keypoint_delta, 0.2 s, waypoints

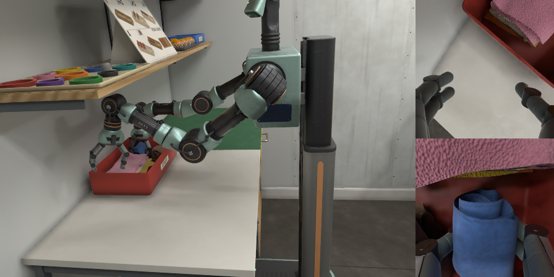R -388 605 1583, -14 99 2, -98 -14 16, 22, tips 0 -23 145, 12 16 147, -12 16 146. L -402 472 1147, -25 97 -1, 86 22 45, 86, tips 0 52 146, 12 -51 147, -12 -51 147. Base. Camera 630, -2 32 95, 100 7 0

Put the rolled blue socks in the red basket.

R501499500533505495465495505t500482501i500522500m500523501 L500500500504501502496498498t500500500i500501499m500500500 B500500500
